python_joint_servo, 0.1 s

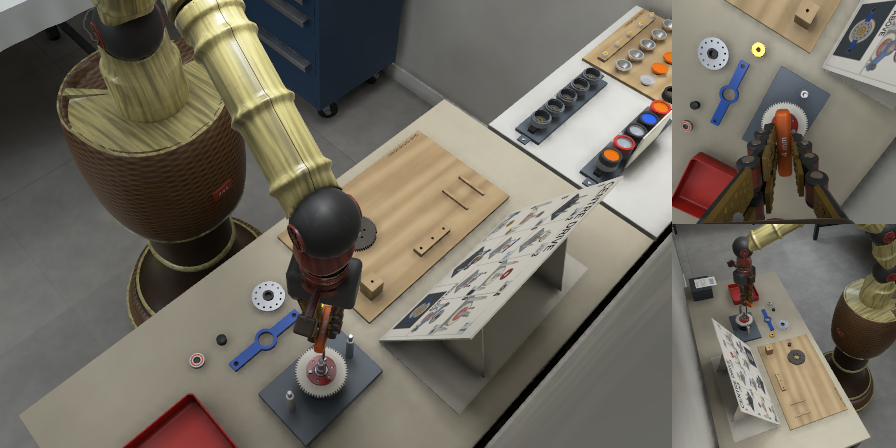R joints 18 25 23 72 -1 61 -132, 671 -213 207, 0 -1 -100, 91 41 -1, 15. Torso joints 248. Base. Camera 908 -507 1039, -34 45 -83, 79 61 1
arm.servo_j([0.318, 0.433, 0.395, 1.249, -0.011, 1.057, -2.302])
arm.gripper.move(0.015)
torso.move(0.248)
base.move(0.000, 0.000, 0.000)

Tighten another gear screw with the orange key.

arm.servo_j([0.319, 0.436, 0.396, 1.249, -0.009, 1.053, -2.486])
arm.gripper.move(0.000)
